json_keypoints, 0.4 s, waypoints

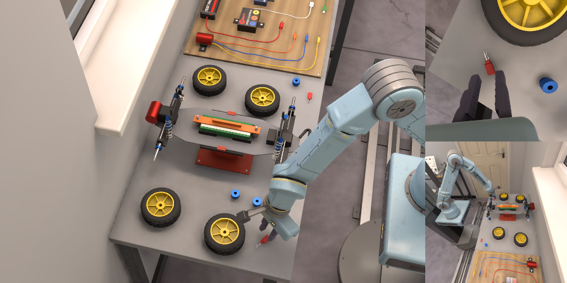R 494 232 45, 19 22 -96, 77 -64 0, 24. Base. Camera 466 809 1301, 15 -53 -83, -97 -25 -2
{"arm": {"points": [471.5, 204.9, 159.3, 477.3, 245.7, 44.5, 510.9, 217.5, 44.6]}, "base": [0.0, 0.0, 0.000]}

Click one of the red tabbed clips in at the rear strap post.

{"arm": {"points": [474.8, 205.4, 126.9, 476.1, 247.0, 12.2, 512.4, 222.3, 12.0]}, "base": [0.0, 0.1, 0.000]}
